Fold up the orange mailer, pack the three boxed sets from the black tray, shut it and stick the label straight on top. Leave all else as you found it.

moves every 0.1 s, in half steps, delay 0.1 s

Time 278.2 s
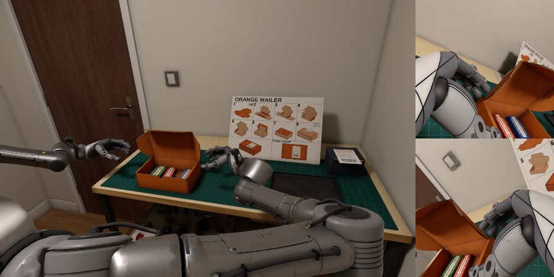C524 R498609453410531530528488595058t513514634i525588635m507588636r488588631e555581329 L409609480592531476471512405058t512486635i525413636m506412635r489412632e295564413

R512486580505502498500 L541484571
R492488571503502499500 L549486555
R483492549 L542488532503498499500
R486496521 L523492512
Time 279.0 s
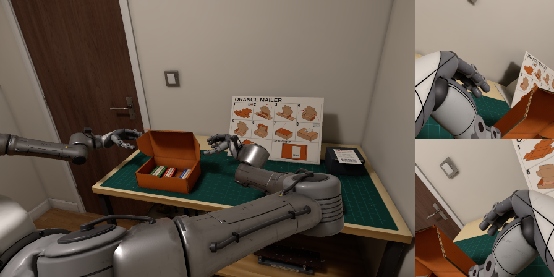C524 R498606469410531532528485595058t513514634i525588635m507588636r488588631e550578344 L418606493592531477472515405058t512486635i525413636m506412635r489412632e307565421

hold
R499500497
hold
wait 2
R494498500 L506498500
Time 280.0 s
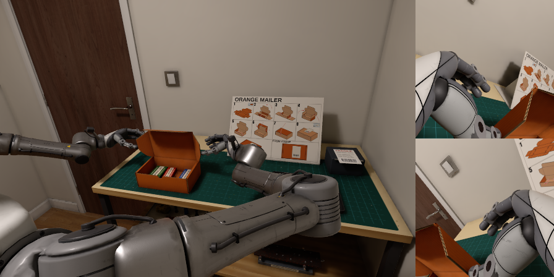C524 R495607470410531532528485595058t513514634i525588635m507588636r488588631e549580345 L421606494592531477472515405058t512486635i525413636m506412635r489412632e309566422

R482498496 L515498488
R482498496 L513498486t500499499
R482498496 L513500486
R482500496 L513500486
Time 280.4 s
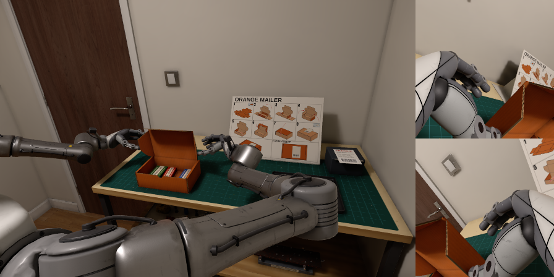C524 R492606470410531532528485595058t512514634i525588635m507588636r488588631e549582345 L424606491592531477472515405058t512487634i525413636m506412635r489412632e309569421

R482500496t500501499 L513498486
R480498497 L513498486t500499500e509508505
R480498497 L515498486e511506506
R482498498 L515498486500500500500t500499500e508514503
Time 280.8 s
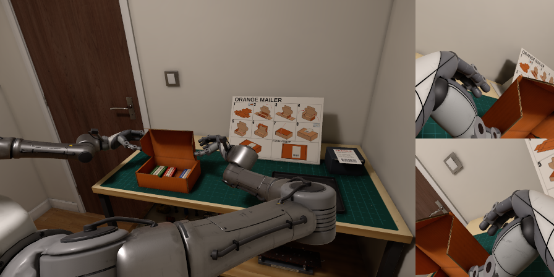C524 R488607470410531532528485595058t513514633i525588635m507588636r488588631e548585345 L427606489592531477472515405058t513486634i525413636m506412635r489412632e309571421

R484498499 L515498488e509524503
R488500498 Lt500499500
L505498493
Rt500499501
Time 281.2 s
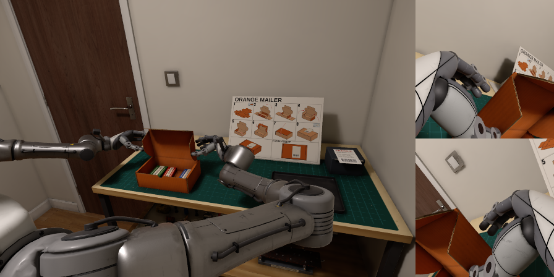C524 R486607470410531532528485595057t513515633i525588635m507588636r488588631e547586345 L429606488592531477471515405057t513486634i525413636m506412635r489412632e309574421

hold
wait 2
R499496497
L502496494
R497496497
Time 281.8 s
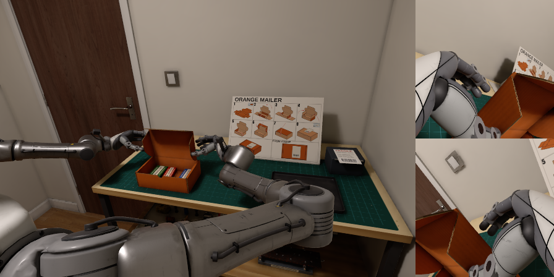C524 R486607470410531532528485595057t513514634i525588635m507588636r488588631e547586345 L429606488592531477471515405057t513486634i525413636m506412635r489412632e309575421

Rt500499500
hold
Lt500499501
R496498499496502501500t501503500i500496500m500496500r500497500 L503498491496500501500t501496501i500503500m500504500r500504500
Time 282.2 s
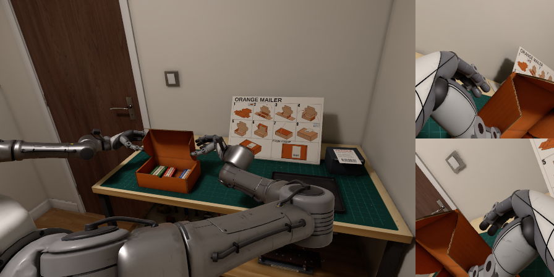C524 R486607470410531532528485595058t512514634i525588635m507588636r488588631e547586345 L429606488592531477471515405057t513486634i525413636m506412635r489412632e309575421

R489496500488502504500t501505500i500495500m500495500r500495500 L512496485488500504500t501495500i500505500m500505500r500505500e501534498
R484494503486500504500i500495500m500494500 L516494484486500504500t501495500m500505500r500505500e503564492
R482496504t501505500i500495500m500495500r500495500 L516498491t501496500i500505500m500505500r500505500
R481496506497500501500t501504500 L517498495t500496499i500503499m500500499r500506500
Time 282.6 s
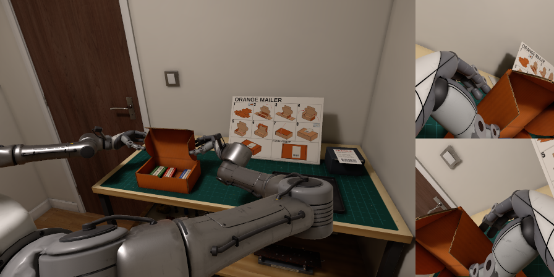C524 R483606470410531530529493596049t513518634i525582635m507582636r488583631e547582348 L432606486592531474471507405048t513482634i525417636m506418635r489417632e309584420

R482496509t501504500i500499500 L518496498500498500500t501489498i500506499m500501499
R485496507t500505499i500497499m500498499r500496500 L518496496t501482497i499509498m500502499
R485498505t501512498i499493499m500496499r500499500 L517498495t501483497
R490498503t501510498m500496499r500494500 Lt501483497i499511498m500505499r500502500
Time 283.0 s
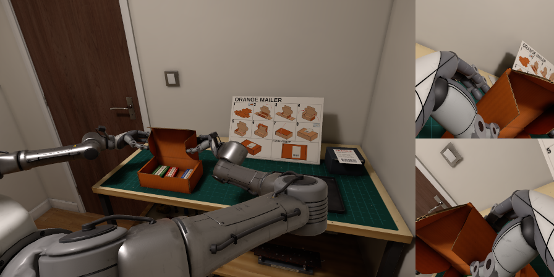C524 R480606473409531529529493596040t514522634i525579635m507579635r488579631e546583350 L435606486592531475471507404037t515473633i524421635m506420634r489422632e312589420

Rt500505500i500497500r500495500 L506498496t500488498i500509499m500506500r500504500
Rt499503500i500497500m500497500r500493500 Lt499496500i500505500m500504500r500505500
Rt499503500i500497500r500498500 Lt499501501i500502501r500504500
Rt499501500i500498500r501500500 Lt499502501i500502501m500502501r500504500
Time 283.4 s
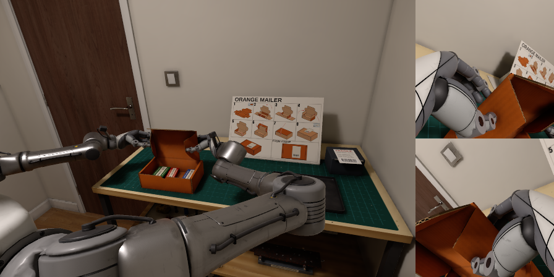C524 R480606473410531529529493596033t515526634i525575635m507575635r488574631e545583350 L436606486592531475471507404024t516466632i524427635m506425634r489427632e312590420

Rt499502500m500498500 Lt499503501r500504500
Rt499502500i500499500 Lt498507501i501496500m500497501r500494500
R497498497503500499500t499506499i500497500m500498500r500499500 L500500494502500501500t498507501i501494500m500495500r500492500
R498498499505498498500t500511497i500494499m500497499 L499500491504498499500t498509501i501493500m500494500r500490500
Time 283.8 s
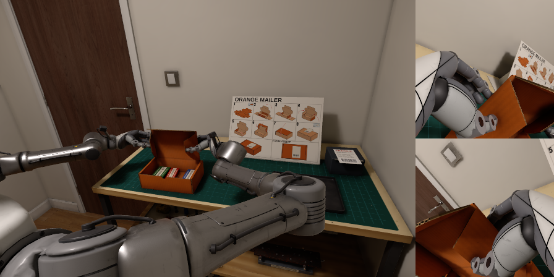C524 R480606473410531530529492595032t515526634i525574635m507574635r489575631e545584350 L436606486592531475471507405032t515471634i525425635m506423635r489424632e312590420

R495498502t500511497m500496499 L499498491t498509501i500494500m500495500r500493500
R492498506t499512497i499493498m500495499r500498500 L501498492503498499500t499508500i500495500m500496500
R492498506502500501500t498509498i499493498m500495499 L503498492t499506500
R494498506t498508499 L501500490t499504500
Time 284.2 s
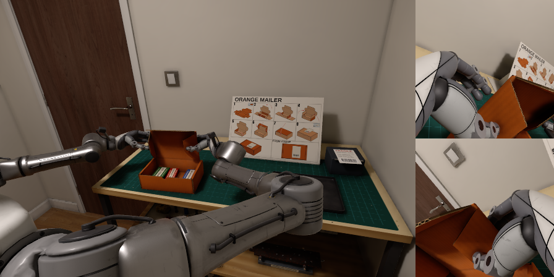C524 R479606474410531529528490596019t516535632i524569634m507570634r489573631e544584351 L436606485592531476472509404047t513481634i525418635m506418635r489417632e312596418

R494498506t497507498i500495499m500496499r500498500 L501498492
R496496505t497507499i500495500m500498500 L503498492
R496496505t496500500i500498501
R494496504t496502500i500498500r500499500 Lt500499500
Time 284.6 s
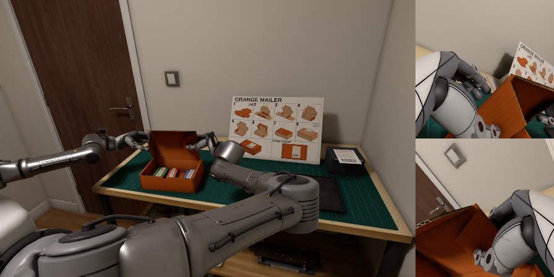C524 R478606476410531530528490596013t517537632i524566634m507567634r489571631e543584353 L436606484592531476472509404050t513483634i525418635m506417635r489417632e312597417

R495498502t495500500i500499500
R497498501t495502499r500499500
Rt495504498i500498499r500498500 Lt500498499
Rt495501499i500500499r500499500
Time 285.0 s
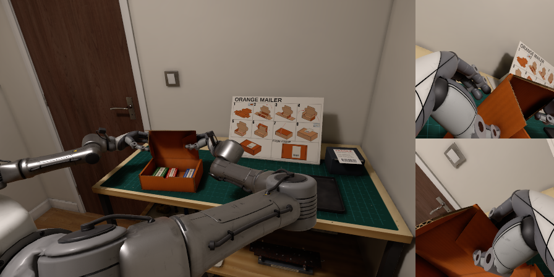C524 R478606477409531529528490596014t516536632i524566634m507567634r489570631e543584354 L436606484592531476472509404050t513483634i525418635m506417635r489417632e312597417

Rt495504499i500497499m500498500r500499500 Lt500498499
Rt495506499i500496500m500497500r500499500 Lt500498500
Rt495508498i500494499m500496500r500498500 Lt500497500
Rt494507498
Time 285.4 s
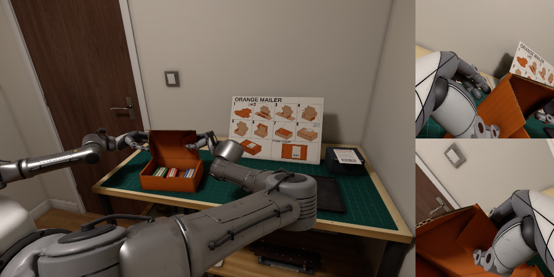C524 R478606477410531530528490596011t517538632i525564634m507565634r489568631e543584354 L436606484592531476472509404049t513482634i525418635m506417635r489417632e312597417

Rt494508497i499495498m499496499
Rt494507498i499496499r500498500
Rt493507498
Rt493506498
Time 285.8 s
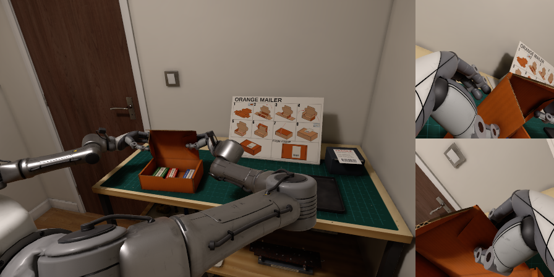C524 R478606477410531530528490596006t517540632i524562633m506562634r489566631e543584354 L436606484592531476472509404048t513481634i525418635m506417635r489417632e312597417

Rt493506498i500496499m500498499r500498499 L505498491500498500500t501496500i500503500m500503500r500504500
Rt493506498m500497499 L508498488502492501500i500505500m500505500r500506500
Rt493507498 L508498488503488499500t501496500
Rt493507498 L512496491501490498500t501497500i500505500m500505500r500506500
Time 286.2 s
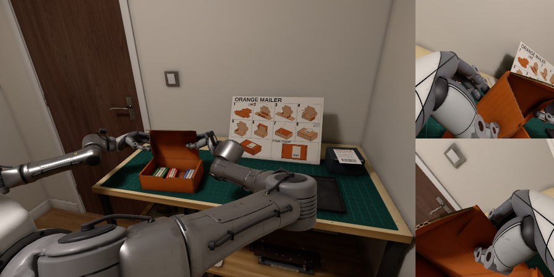C524 R478606477410531530528490596005t517540632i524561634m506562634r489564630e543584354 L437606483593531481477510403041t514478634i525422635m506422635r489422632e314606414

Rt493508497 L517496493t500497500i500505500m500505500r500506500
Rt493508497m500497499 L522498493t500497500i500505500m500505500r500506500
Rt493508497 L520498496t500502500i500505500m500505500r500506500
Rt493507497 L518498498i500505500m500505500r500506500
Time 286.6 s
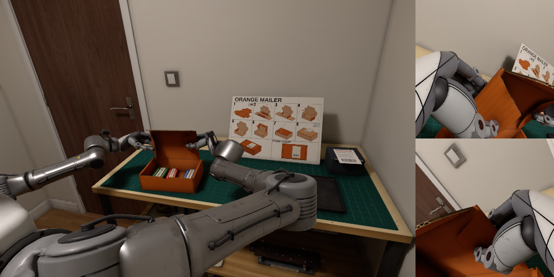C524 R478606477410531530528490596005t517541632i525561634m506562634r489564630e543584354 L441606482593531482479510403033t514476634i525427635m506427635r489429632e318611414

Rt493507498 L515498499i500505500m500505500r500506500
Rt493509497i500496499m500496499 L515498501i500505500m500505500r500501499
Rt492511496i500495499m500496498 L512498502i500505500m500505500
Rt492513495i499494498m500495498 L510498501i500505500m500505500
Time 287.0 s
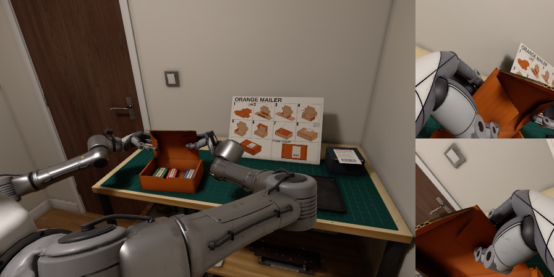C524 R478606477410531530528490596005t517541632i525561634m506562634r489564630e543584354 L444606483593531482478510403030t514479634i525433636m506434635r489432631e321611415

Rt492510496i499495499 L508496501i500506500m500505500
Rt493508497i499496499m500496498 L508496503i500506500m500505500
Rt492510496i499495499 L506496502t500497500i500501499m500500499r500499500
Rt492513495i499494498m500495498 L503498503t501489499i499502498m500501499r500500501
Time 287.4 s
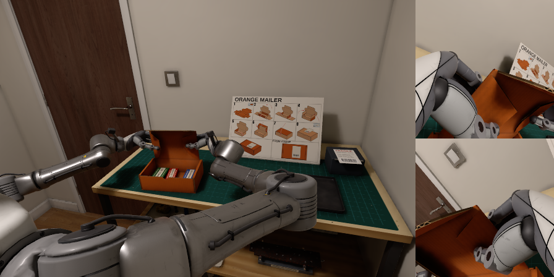C524 R478606477409531530528490596005t517541632i525561634m506561634r489564630e543584354 L446606484594531482478510403025t514480634i525439636m506439635r489431631e323611415

Rt492511496i499495498m500496498 Lt501483497i499504497m500502498r500501500
Rt493508497 Lt501482496i498508497
Rt494509497i500496499 Lt500487497i499508497m500503498r500503499
Rt494509497 Lt499491498i499510497m500505498
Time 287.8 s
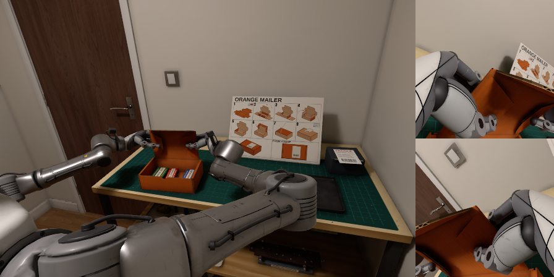C524 R478606477409531529528490596005t517540633i524561634m507561634r489564630e543584354 L446606484594531483479510403009t516466632i524441633m506440633r489433631e323611416

Rt494509497 Lt498495500m500503500r500501500
Rt494510497 Lt498495499i499508498m500503500r500501500
Rt494510497m500496499 Lt498492498i498508498m500503500
Rt494510497 Lt498491498i498509498m500504500
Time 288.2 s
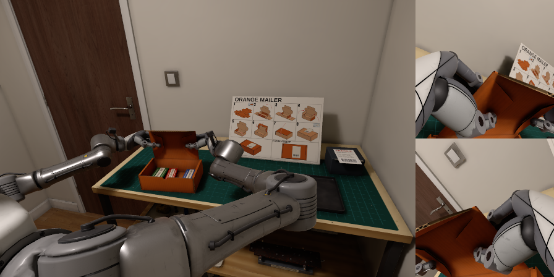C524 R478606477409531530528490596005t517540633i525561634m507561634r489564630e543584354 L446606484594531483479510403006t516465632i524444634m506443633r489434631e323611416

Rt494510496m500495498 Lt498491498m500504499r500501500
R497498501503494499500t497505498i500498499m500498498 L498498495503500499500t499495499i500504498m500502499
R494500504504484499500t500500499i500501500m500500499 L493498491504496499500t500500499i500499499m500499499r500499500
R493498502505484498500t500499500m500501500r500501500 L489498490504496499500
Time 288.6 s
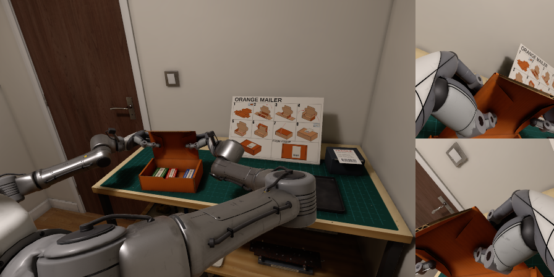C524 R478606477408530525523488597006t517539633i525561634m507561634r489564630e542580357 L445606484594531484480512403006t516466633i525444634m506444634r489435631e323613415

R498498495i500501500m500501500 L490500492503498499500t500500499i500499500m500498500r500498500
R503498491500498500500t500499500i500501500m500501500r500502500 L492498493t500501500i500499500m500498500r500498500
R504498489i500501500m500501500r500502500 L493498491i500499500m500498500r500498500
R504498489t499496500i500504500m500505500r500505500 L493500491t499504500i500495499m500494500r500495500
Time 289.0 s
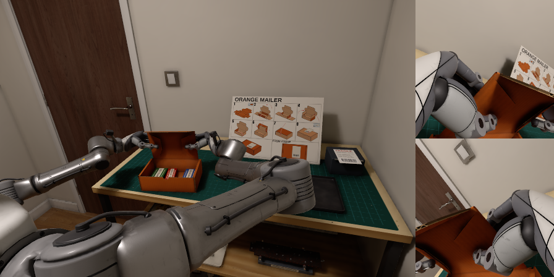C524 R478606476407530522519487597012t516536633i526564635m507564634r489566630e542577357 L443606483594531485481513403013t515469633i525440635m507440634r489433631e322615413

R504500489t498491500i500511500m499511500r500509501 L493500491t498509501i500486500m500487500r500491500
R504500489t498487501i500513500m499513500r500510501 L490500492t498511501i500482500m499484500
R503498491t498488500i499512499m499508500r500506501 L492498493t498511501i500484500m500488501
R503498491t498491500i499505500m500502501 L494498494t499507500i500495500m500495501r500499501
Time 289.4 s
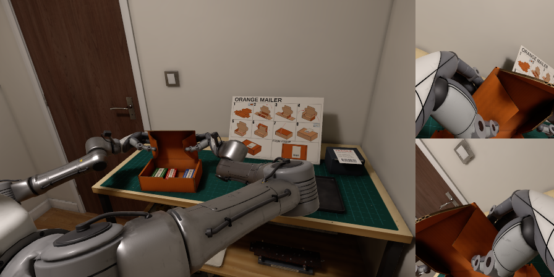C524 R479606474407531522519487597037t514524634i525577635m506577635r489576631e543577355 L442606482594531485481513403040t514480634i525423635m506425634r489424631e320615412

R503500492i499499500 L494498494t499504500i500501501
R507500492i500497501 L489498496
R518498491t500500501 L479498499t500500501
R527498490t500503501 L471498503t500498500i500501500
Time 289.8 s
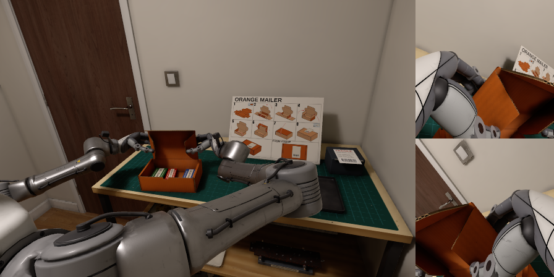C524 R481606473407530522519487597042t513519634i525577636m507576636r489576631e544576354 L439606481594531485481513403045t513485634i525424636m506424635r489424632e318615411

R530498492t501505501 L467498503t501497500
R532496492t500505499i500497499m500498499 L465498503t501496500
R535498491t501518496i499490498m500495498 L465500505
R544498488t503528492i498484496m500492498 L453498507t501497500
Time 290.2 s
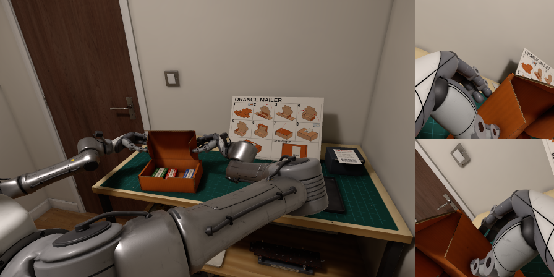C524 R488606472407530522519487597031t515527634i525574635m506574635r489576631e546573352 L432606483594530486481513403041t513481634i525424635m506424635r489424632e311611410

R562498486t500499501i500502501m500502501 L437498510t500497500
R558496486 L442498507t501497500
R527496490 L469496504t501497500
L492498499t501497500
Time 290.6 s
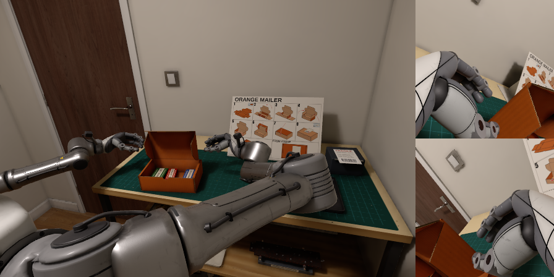C524 R498606470407530522519487597032t515527634i525575636m507576636r489576631e547570350 L422606484594530486481513403037t514478634i525424635m506424635r489424632e303604409

Lt501497500
hold
R499498497
Lt500499500
Re493482514
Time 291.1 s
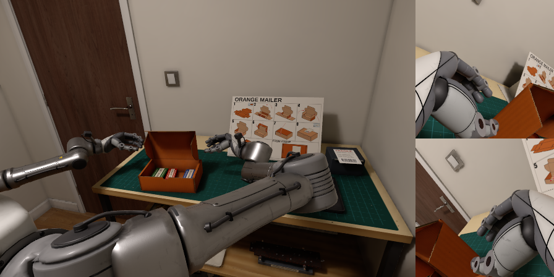C524 R498606470407530522519487597034t514526634i525576636m507576636r489576631e547570350 L422606485594530485481513403035t514475634i525424635m506424635r489424632e302604409

Re490464522
Re486458523 Le505498504
Re483458524 Le502494505
R500496500501502498500r500501500e483462526 L501498496t500502500i500498500m500498500r500498500
